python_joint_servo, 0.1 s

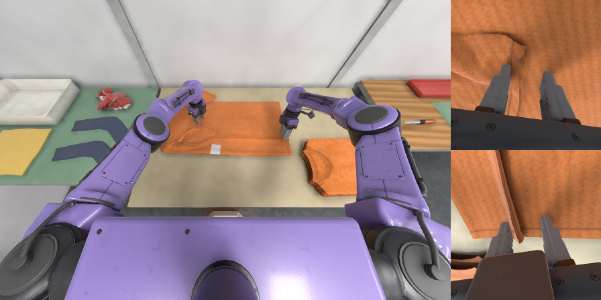R joints 90 28 47 52 -30 -88 -52, 563 -313 831, -29 0 -96, 96 0 -29, 40. L joints 80 -2 47 19 -30 -78 -81, 667 145 831, 3 0 -100, 87 -50 3, 40. Torso joints 804. Base. Head 0 62. Camera 115 0 1501, 47 0 -88, 0 -100 0
right.servo_j([1.566, 0.490, 0.823, 0.902, -0.525, -1.527, -0.900])
right.gripper.move(0.040)
left.servo_j([1.400, -0.032, 0.812, 0.338, -0.518, -1.356, -1.406])
left.gripper.move(0.040)
torso.move(0.804)
base.move(0.000, 0.000, 0.000)
head.move(0.001, 1.083)

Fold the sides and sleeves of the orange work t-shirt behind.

right.servo_j([1.589, 0.507, 0.835, 0.930, -0.582, -1.462, -0.906])
left.servo_j([1.380, -0.054, 0.912, 0.284, -0.630, -1.352, -1.386])
head.move(-0.001, 1.082)
